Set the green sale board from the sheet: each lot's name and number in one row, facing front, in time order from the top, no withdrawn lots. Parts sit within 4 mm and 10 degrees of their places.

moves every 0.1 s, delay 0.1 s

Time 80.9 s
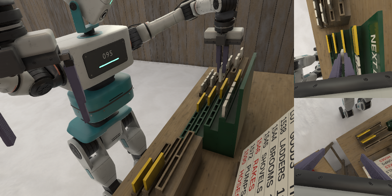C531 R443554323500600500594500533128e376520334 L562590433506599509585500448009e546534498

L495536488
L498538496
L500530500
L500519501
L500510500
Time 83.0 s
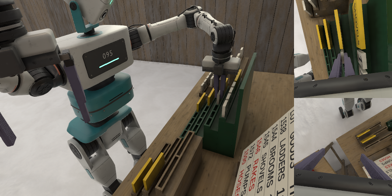C531 R443555323500600500594500533128e376520334 L561614428505599509585500448009e548543497

L500500500
L500500500500500500515
hold
hold
hold
L500496500
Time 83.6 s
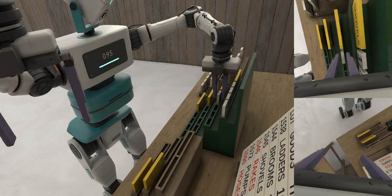C531 R443554323500600500594500533128e376520334 L561614428505599509585500448024e548543497

L500489500
L502479504
L506469513
L512468525
L517477538e494494532
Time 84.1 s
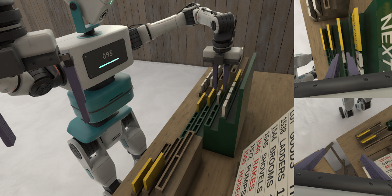C531 R443554323500600500594500533128e376520334 L563602434506599509585500448024e547540502

L521487547
L523496551
L523501551
L523502551
L523502551
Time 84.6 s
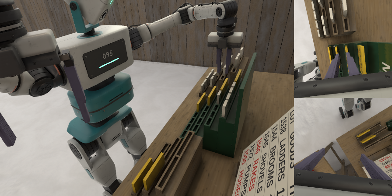C531 R443554323500600500594500533128e376520334 L576599464505600508585500448024e542544523

L523502552
L523505551e487509526
L522511549e486510525
L519519543e488511520
L514527531
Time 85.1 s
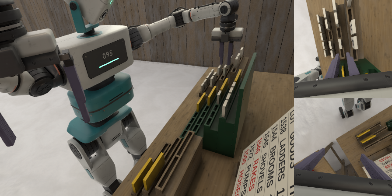C531 R443555323500600500594500533128e376520334 L587606490505600508585500448024e534550538

L509528518
L504522509
L501514503
hold
hold
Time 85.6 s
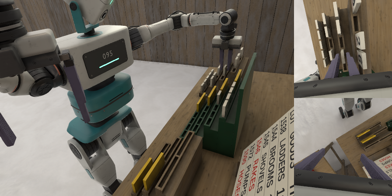C531 R443554323500600500594500533128e376520334 L589614493505599509585500448024e532553540

hold
L500500500500500500476
hold
hold
hold
hold
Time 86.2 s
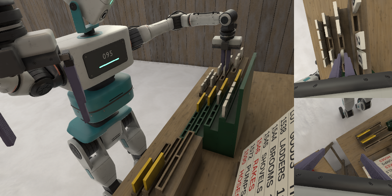C531 R443554323500600500594500533128e376520334 L589614493505599509585500448009e532553540

hold
L500496500
L500489500
L500478499
L500465499
L498459494
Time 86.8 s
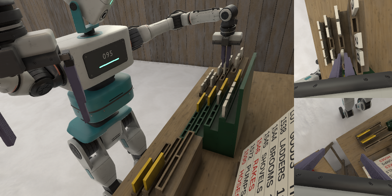C531 R443554323500600500594500533128e376520334 L589604493506599509585500448009e533551539

L492463484
L486472471
L481483459e510485481
L478492452e511483477
L476496450
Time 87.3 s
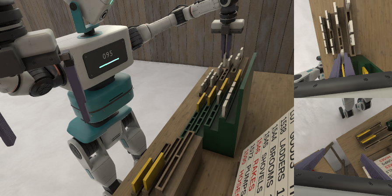C531 R443554323500600500594500533128e376520334 L580591473506599510585500448009e538544530

L476498451
L476498451
L477497450
L477497450e508486465
L477497451
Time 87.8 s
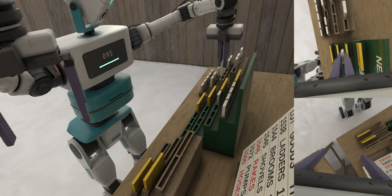C531 R443554323500600500594500533128e376520334 L568590448505599510585500448009e544537513

L477496451
L477498451
L477501451e500491458
L480509458
L486522470
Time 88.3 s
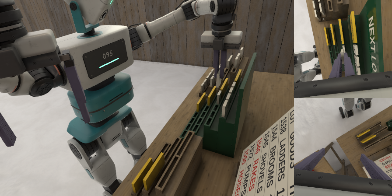C531 R443555323500600500594500533128e376520334 L556592421505599510585500448009e545533490

L492534483
L497538494
L500534499
L500524501e502507502
L500514500
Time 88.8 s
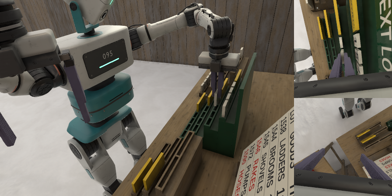C531 R443554323500600500594500533128e376520334 L554608418505599509585500448009e547540487

hold
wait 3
L500500501
L500501500
L500503500
L500504500
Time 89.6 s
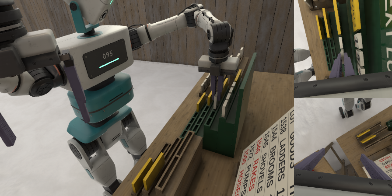C531 R443554323500600500594500533128e376520334 L554609418505599509585500448009e547540487

L500505500
L500506500
L500506500
L500506500
L500505500
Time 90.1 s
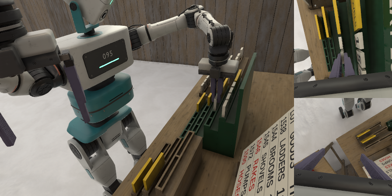C531 R443554323500600500594500533128e376520334 L554613418505599509585500448009e548542487

L499505500
hold
L500501500
hold
hold
L500500500500500500515
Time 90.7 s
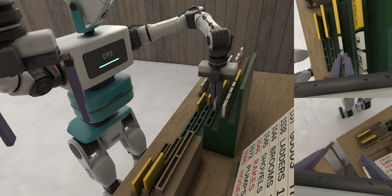C531 R443554323500600500594500533128e376520334 L554614418505599509585500448009e548542487

hold
hold
hold
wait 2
L500499500
L500493500
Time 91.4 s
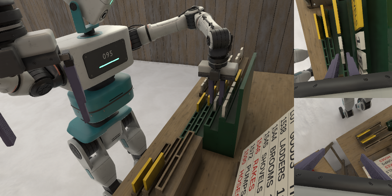C531 R443554323500600500594500533128e376520334 L554614418505599509585500448024e548542487

L500485501
L501476505
L504472512
L508481526
L511493540e499499538
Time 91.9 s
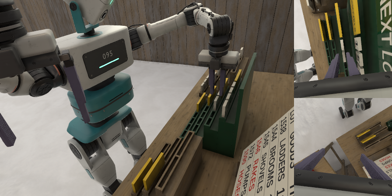C531 R443555323500600500594500533128e376520334 L556603424506599509585500448024e547539493

L513502548e498505545
L513507550e495508548
L514510550
L514510550
L514509550
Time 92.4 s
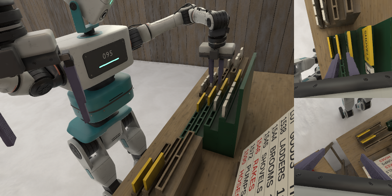C531 R443555323500600500594500533128e376520334 L563606451505600508585500448024e544544519

L514509550
L514509549
L513510549
L514509550
L514509550
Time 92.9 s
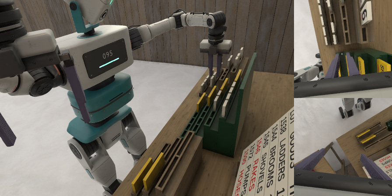C531 R443554323500600500594500533128e376520334 L571612481505600508585500448024e533552539

L514509550
L514510550
L514510550
L514509550
L514509550e480512514
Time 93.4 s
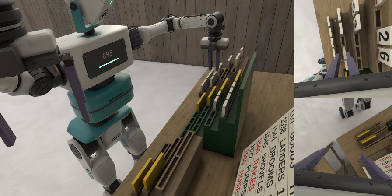C531 R443554323500600500594500533128e376520334 L578617506505600508585500448024e521559552

L514509550
L514510549
L513512548
L512519543
L510527535
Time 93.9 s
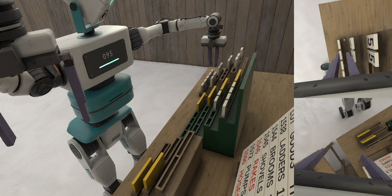C531 R443554323500600500594500533128e376520334 L584624532505600508585500448024e513563557

L506532521e496503502
L503533508e499504500
L501525501
L500516500
L499508500
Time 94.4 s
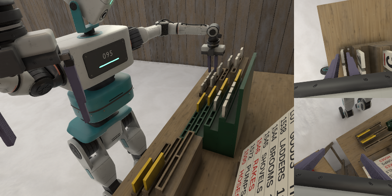C531 R443554323500600500594500533128e376520334 L586638538505599509585500448024e512564558

L500502500
hold
hold
L500500500500500500476
hold
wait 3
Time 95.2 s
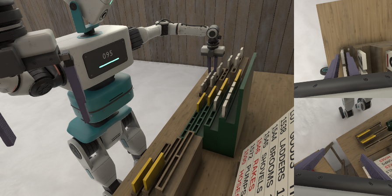C531 R443554323500600500594500533128e376520334 L586639538505599509585500448009e512564558

hold
hold
hold
L500495499
L500488499
L500476500
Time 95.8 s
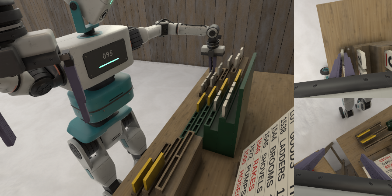C531 R443554323500600500594500533128e376520334 L586636538505599509585500448009e512564558

L500463500
L500456498
L499457495
L495464484
L490475467
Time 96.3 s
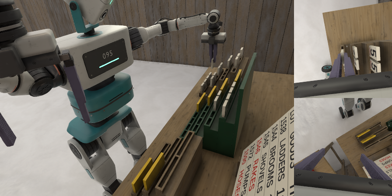C531 R443554323500600500594500533128e376520334 L585614533506599509585500448009e513562557

L486484455
L484489450
L484490448
L484491447
L484491447
